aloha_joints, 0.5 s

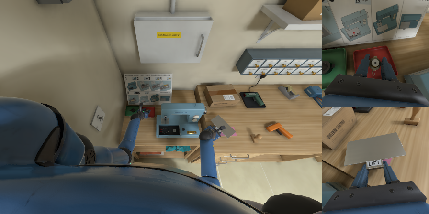R joints -5 -8 93 -44 -56 -116, 506 -302 922, 56 -52 -65, -68 -73 0, 44. L joints 12 4 66 31 -27 139, 584 273 844, 74 -8 -67, -11 -99 0, 35. Torso joints 832. Base. Head 15 57. Camera 97 17 1744, 52 14 -84, 25 -97 0
[0.216, 0.068, 1.156, 0.536, -0.471, 2.433, 0.37, -0.096, -0.133, 1.616, -0.761, -0.972, -2.021, 0.46, 0.832, 0.000, 0.000, 0.000, 0.256, 1.002]

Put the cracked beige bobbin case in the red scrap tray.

[0.215, 0.086, 1.090, 0.587, -0.430, 2.377, 0.51, -0.097, -0.134, 1.617, -0.765, -0.971, -2.017, 0.36, 0.832, 0.000, 0.000, 0.000, 0.254, 1.001]
